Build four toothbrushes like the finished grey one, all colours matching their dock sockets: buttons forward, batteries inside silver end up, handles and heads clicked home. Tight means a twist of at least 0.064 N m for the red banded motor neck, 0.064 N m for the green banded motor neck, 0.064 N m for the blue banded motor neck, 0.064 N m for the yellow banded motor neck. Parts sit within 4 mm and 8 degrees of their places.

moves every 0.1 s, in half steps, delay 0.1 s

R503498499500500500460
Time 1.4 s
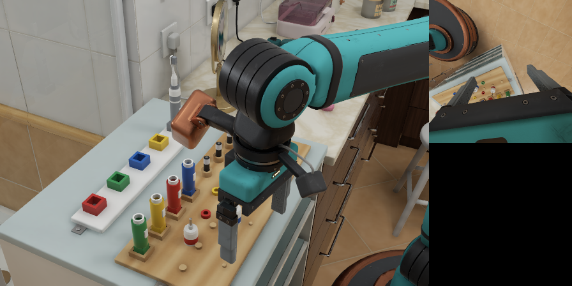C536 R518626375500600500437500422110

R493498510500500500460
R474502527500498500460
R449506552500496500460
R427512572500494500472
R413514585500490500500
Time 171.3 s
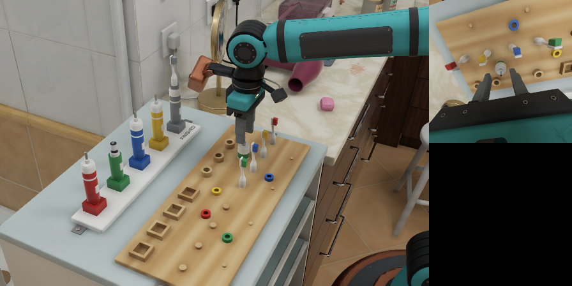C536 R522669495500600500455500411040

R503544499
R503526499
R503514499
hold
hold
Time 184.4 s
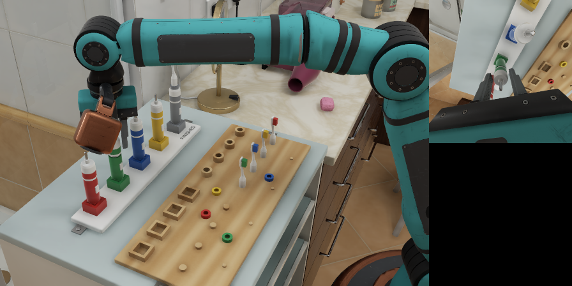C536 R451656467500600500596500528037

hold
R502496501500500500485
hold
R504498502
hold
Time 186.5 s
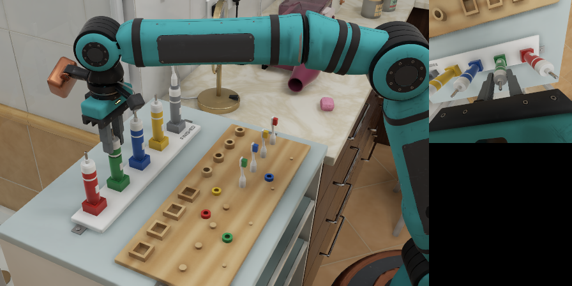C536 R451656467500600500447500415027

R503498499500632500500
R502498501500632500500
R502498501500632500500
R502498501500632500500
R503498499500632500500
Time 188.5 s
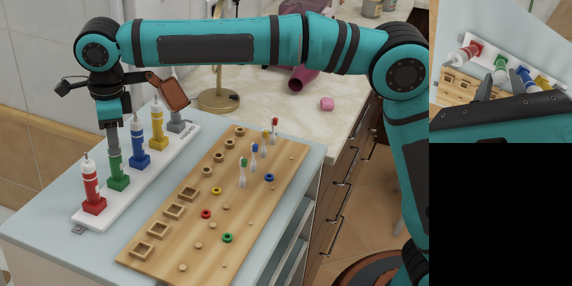C536 R451656467500600499468501595037

R504496500502366501500
R504498500502368501500
R503498499499368502500
R502498501499368502500
R502496501499368502500
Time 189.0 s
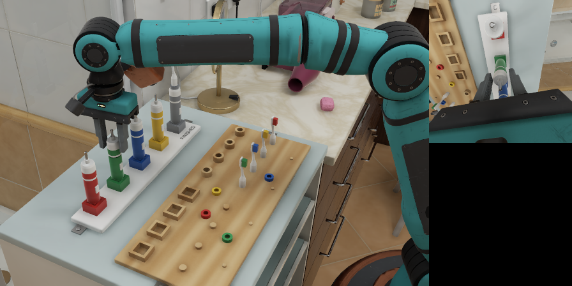C536 R451656467500600500403500523037

R502496501502368501500
R503496499501368503500
R504496500499368502500
R504496500499368502500
R504496502499368502500
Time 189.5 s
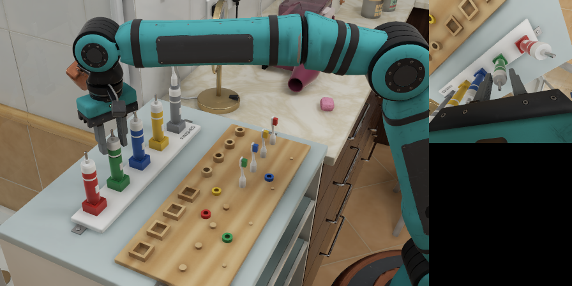C536 R451656467500600500430500429037

R503498499499368502500
R503496499499368502500
R503498499499368502500
R502496501499368502500
R504498502500368500500
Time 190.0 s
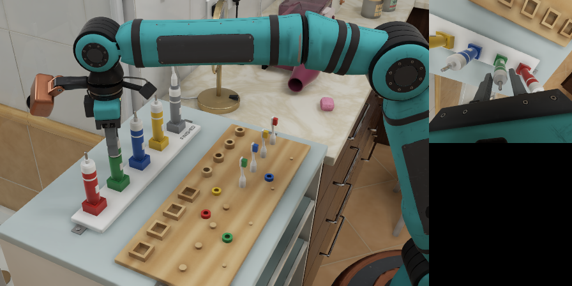C536 R451656466500600500524500403037

R504496502500366500500
R503496499500366500500
R503496499499368502500
R503496499500368500500
R504498502500368500500
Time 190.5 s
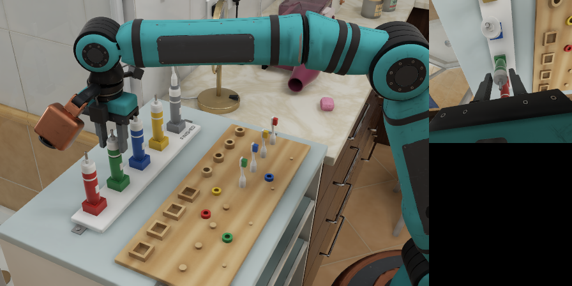C536 R451656467500600500596500471037

R502496501500396500500
R502498501498440499500
hold
R503498499501498498485
R503496499500502500500
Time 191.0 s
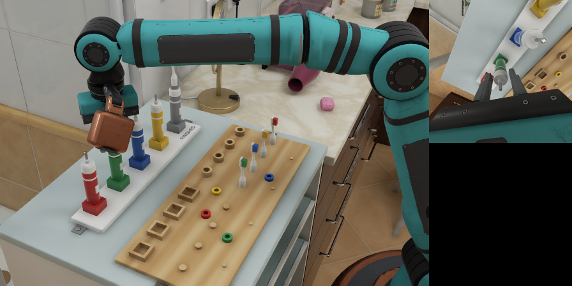C536 R451656467500600500593500537037

R503496499
hold
R503496499500500500494
R503496499500528500500
R503496499500574500500
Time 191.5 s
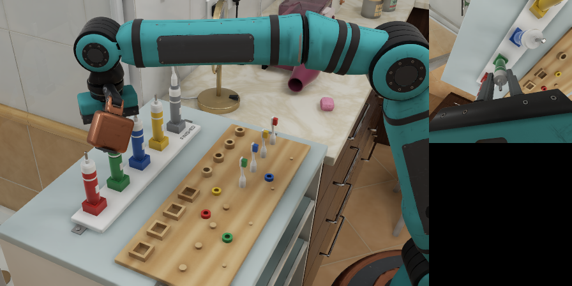C536 R451656467500600500593500536027

R503496499500614500500
R503496499500630500500
R503496499500632500500
R503496499500634500500
R503496499500634500500
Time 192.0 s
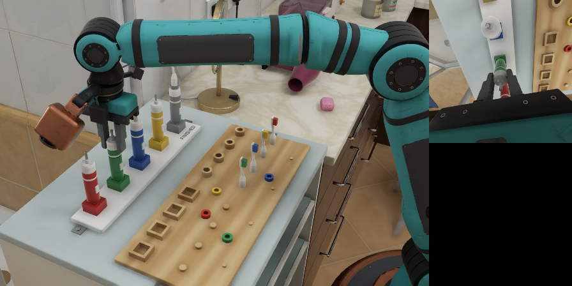C536 R451656467500600500588500452027

R503496499500634500500
R503496499500634500500
R503496499500634500500
R503496499500634500500
R503496499500634500500
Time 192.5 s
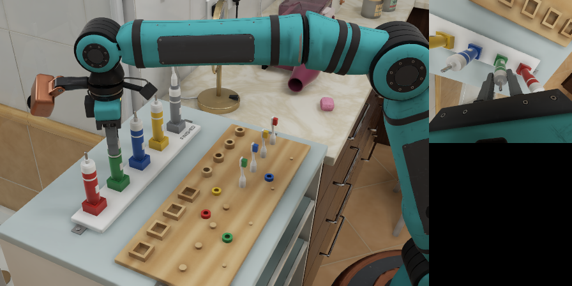C536 R451656467500600500504500400027

R502496501500634500500
R502496501500634500500
R502496501500634500500
R503496499500634500500
R503496499500634500500
